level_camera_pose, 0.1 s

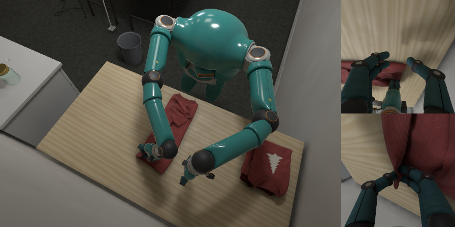R -115 913 247, -49 85 18, 73 52 -45, 0, tips 0 -7 143, 12 8 145, -12 8 144. L 74 845 146, -14 99 4, -45 -3 -89, 37, tips 0 28 145, 12 -26 146, -12 -26 147. Base. Camera 950, 1 90 44, 100 -1 0
R471728312451585518573552455000t500500500i500500500m500500500 L518711286486599504455497411037t500500500i500500500m500500500 B500500500

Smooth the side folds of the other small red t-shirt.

R472729311447583520571556458000t500505498i500496499m500498499 L518711286486599504455497411036t500499500m500501499
